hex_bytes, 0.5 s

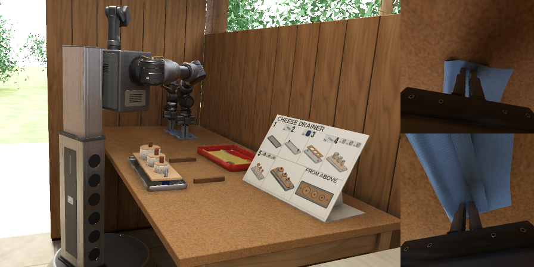R -69 444 2153, 0 100 0, 92 0 39, 8. L -164 444 2344, 0 100 0, 92 0 38, 8. Base. Camera 458, 1 19 98, 100 -6 0

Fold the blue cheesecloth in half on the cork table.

804862801800800800BB67FF86480B800800800BB4800800800
